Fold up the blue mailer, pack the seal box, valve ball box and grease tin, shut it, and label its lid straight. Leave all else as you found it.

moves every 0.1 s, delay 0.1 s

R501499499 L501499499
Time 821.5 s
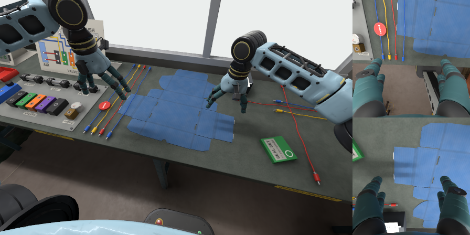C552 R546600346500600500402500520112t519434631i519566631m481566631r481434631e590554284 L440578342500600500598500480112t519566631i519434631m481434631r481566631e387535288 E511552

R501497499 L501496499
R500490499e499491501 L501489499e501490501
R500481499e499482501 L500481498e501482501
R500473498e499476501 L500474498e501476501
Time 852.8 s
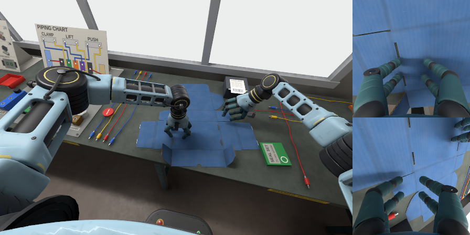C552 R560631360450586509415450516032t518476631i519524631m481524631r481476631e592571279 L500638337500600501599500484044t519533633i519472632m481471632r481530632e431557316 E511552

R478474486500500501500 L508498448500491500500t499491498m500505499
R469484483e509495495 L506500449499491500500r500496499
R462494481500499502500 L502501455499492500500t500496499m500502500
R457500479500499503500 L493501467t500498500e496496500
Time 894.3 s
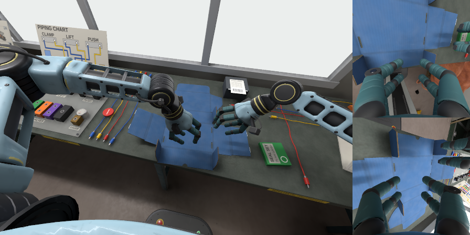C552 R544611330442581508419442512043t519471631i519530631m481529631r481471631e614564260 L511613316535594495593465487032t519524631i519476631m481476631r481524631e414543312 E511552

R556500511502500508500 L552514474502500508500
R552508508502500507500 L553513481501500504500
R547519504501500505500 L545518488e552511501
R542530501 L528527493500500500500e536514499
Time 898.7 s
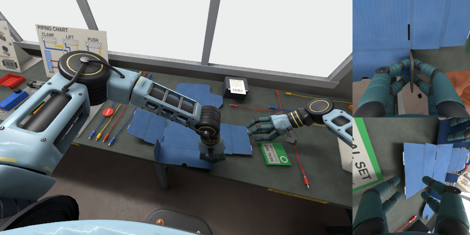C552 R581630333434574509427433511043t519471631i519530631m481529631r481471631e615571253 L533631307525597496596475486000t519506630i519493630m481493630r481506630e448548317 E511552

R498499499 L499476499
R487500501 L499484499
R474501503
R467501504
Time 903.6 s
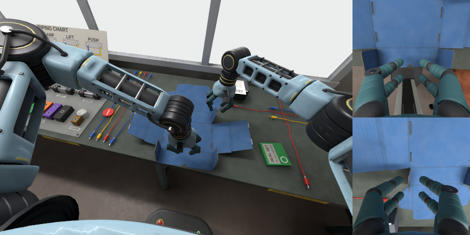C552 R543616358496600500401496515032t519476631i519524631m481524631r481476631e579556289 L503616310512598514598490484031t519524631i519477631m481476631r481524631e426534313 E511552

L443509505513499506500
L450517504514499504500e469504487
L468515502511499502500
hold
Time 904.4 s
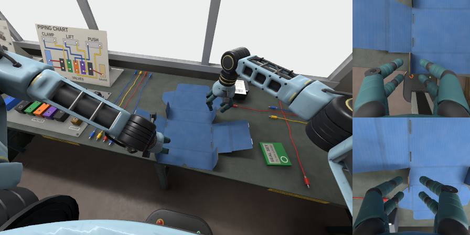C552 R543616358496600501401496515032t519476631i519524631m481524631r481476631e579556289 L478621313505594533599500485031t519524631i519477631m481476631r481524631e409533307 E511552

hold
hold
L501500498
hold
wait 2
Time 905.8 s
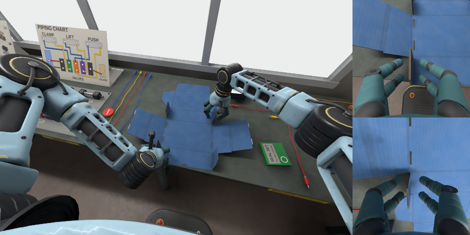C552 R543630358496600501401496515032t519476631i519524631m481524631r481476631e577562289 L478634313508578562599501485031t519524631i519477631m481476631r481524631e418549313 E511552

L501507498513501498500e553492510
hold
hold
hold
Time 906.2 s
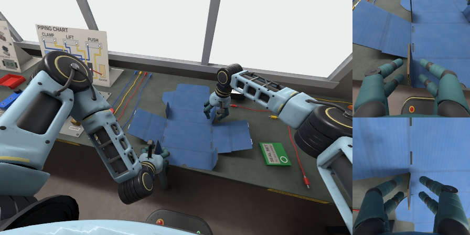C552 R542630358496600501401496515032t519476631i519524631m481524631r481476631e576563289 L478636313511568572599501485031t519524631i519477631m481476631r481524631e434549317 E511552

hold
hold
hold
R501499499
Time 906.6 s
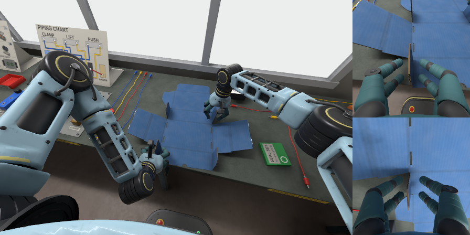C552 R543630358496600501401496515032t519476631i519524631m481524631r481476631e577563289 L478636313511568572599501485031t519524631i519477631m481476631r481524631e435549317 E511552

R501499499
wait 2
Lt500496500i500504500m500504500r500496500
hold
Li500504500r500496500
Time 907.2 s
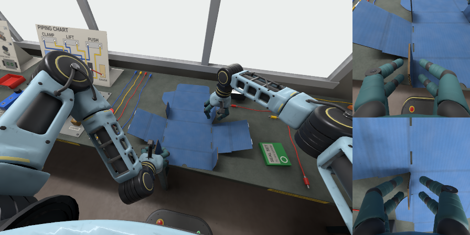C552 R543630358496600501401496515032t519476631i519524631m481524631r481476631e577563289 L478636313511569572599501485027t519522631i519478631m481478631r481522631e435549317 E511552

Lt500496500i500504500m500504500r500496500
Li500504500m500504500r500496500
Lt500496500i500504500r500496500
Lt500496500i500504500m500504500r500496500
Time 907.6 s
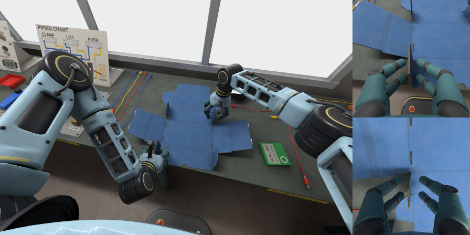C552 R543630358496600501401496515032t519476631i519524631m481524631r481476631e577563289 L478636313511569572599501485018t519517631i519483631m481482631r481518631e435549317 E511552

Lt500496500i500504500m500504500r500496500
Lt500496500i500504500r500496500
Lt500496500i500504500m500504500r500496500
Lt500496500i500504500m500504500r500496500
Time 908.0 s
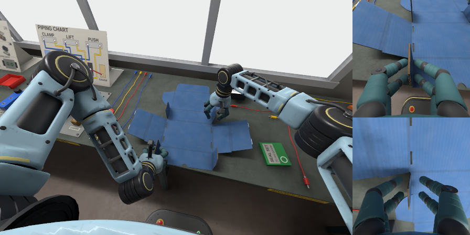C552 R543630358496600501401496515032t519476631i519524631m481524631r481476631e577563289 L478636313511569572599501485009t519513631i519487631m481486631r481513631e435549317 E511552

Lt500496500i500504500r500496500
Lt500496500i500504500m500504500r500496500
Lt500496500i500504500m500504500r500501500
Lt500496500i500499500r500501500
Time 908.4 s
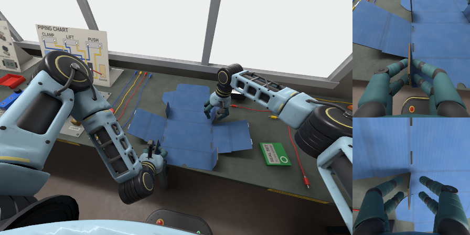C552 R543630358496600501401496515032t519476631i519524631m481524631r481476631e577563289 L478636313511569572599501485001t519508631i519491631m481490631r481510631e435549317 E511552

Lt500501500m500504500
Lt500499500i500501500m500502501r500499500
Lt500492496i500516493m500511494r500487494
Lt500483491i500527485m500523486r500475486
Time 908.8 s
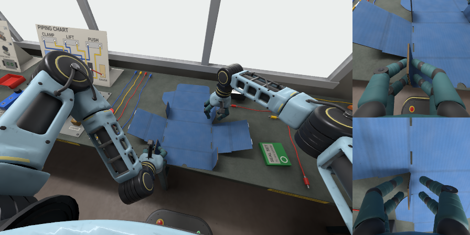C552 R543630358496600501401496515032t519476631i519524631m481524631r481476631e577563289 L478636313511569572599501485001t519507631i519490631m481493631r481511631e435549317 E511552

Lt500478487i500533478m500530478r500468479
L500498501496500500500t500479487m500529480r500470480
L500495503489500502500i500531479
L500492506482499503500t500480488r500471481
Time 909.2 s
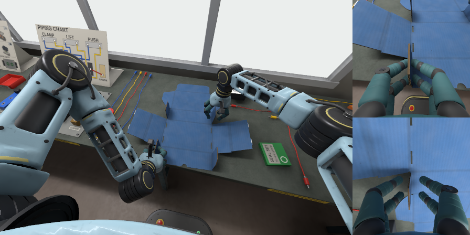C552 R543630358496600501401496515032t519476631i519524631m481524631r481476631e577563289 L478636313511569571599501485000t519505630i519493630m481495630r481508630e434548317 E511552

L501491507479499503500e463473489
L502491507478500503500e461482487
L502492508478500502500e463488487
L502493509478500502500e469494488
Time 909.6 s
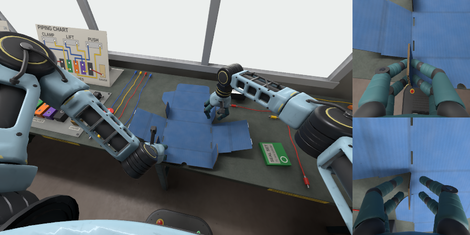C552 R543630359496600501401496515032t519476631i519524631m481524631r481476631e577563289 L478633316506586550599502485000t519505630i519493630m481495630r481508630e423539314 E511552

L502494510478500503500e476498491
L502495510477500503500e481504493
R501499499 L502495510477500503500e487508496
L502496510477500503500e493510499
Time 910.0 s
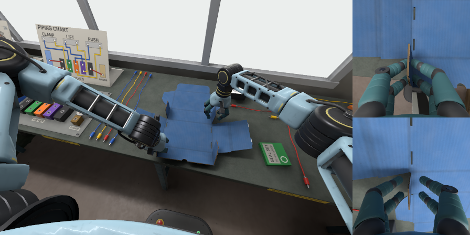C552 R543630359496600501401496515032t519476631i519524631m481524631r481476631e577563289 L479632318503596529599501485000t519505630i519493630m481495630r481508630e413538310 E511552

L502497510477500503500e500507502
L502498510477500503500
L502499510477500503500
L502500510478500503500
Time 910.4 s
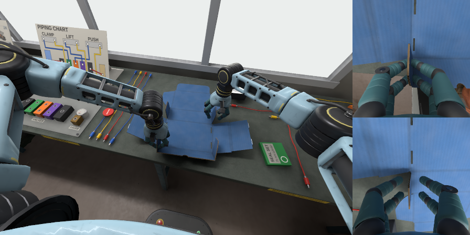C552 R543630359496600501401496515032t519476631i519524631m481524631r481476631e577562289 L480630322499600497599501485000t519505630i519493630m481495630r481508630e413540310 E511552

L502500510478500503500
L501501510478500503500
L502501510478500503500
L502502509478500503500
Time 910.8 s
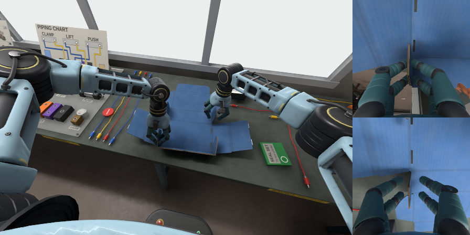C552 R543630358496600501401496515032t519476631i519524631m481524631r481476631e577562289 L480630326495595470599500485000t519505630i519493630m481495630r481508630e418545313 E511552

L502503509478500503500
hold
L499500498501500500500
L498498491514500499500
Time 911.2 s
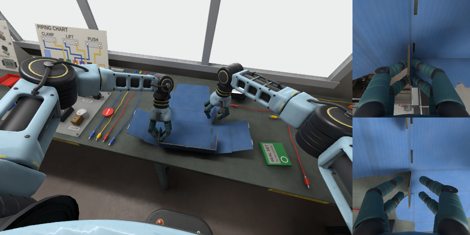C552 R543630358496600501401496515032t519476631i519524631m481524631r481476631e577562289 L481630328492586450599500485000t519505630i519493630m481495630r481508630e427552315 E511552

L497497488520500498500e477477493
L498497487521500497500e477480492
L499498487521500497500e481480492
L499499488521500497500e482485492
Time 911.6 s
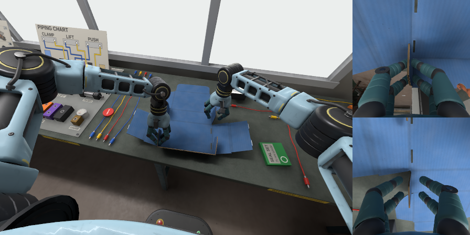C552 R543630358496600501401496515032t519476631i519524631m481524631r481476631e577562289 L480630325495596473599501485000t519505630i519493630m481495630r481508630e420545314 E511552

L498500488520500497500e484485492
L498500487520500497500e487489493
L498501487520500497500e489494494
L499501489516500497500e492499496
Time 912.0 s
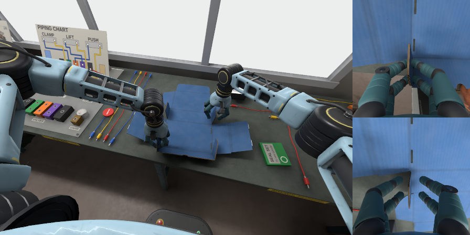C552 R543630358496600501401496515032t519476631i519524631m481524631r481476631e577562289 L479630322499600500599501485000t519505630i519493630m481495630r481508630e414540311 E511552

L500501493509500498500e495502498
L501500497
hold
hold
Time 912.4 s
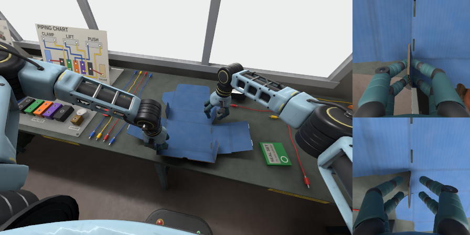C552 R543630358496600501401496515032t519476631i519524631m481524631r481476631e577562289 L479630320502599511599500485000t519505630i519493630m481495630r481508630e411539309 E511552

hold
L500499499501500500500t500490495i500517491m500516491r500484492
Lt500500501i500499500m500501500r500499500
Lt500502500i500498500m500498500r500502500
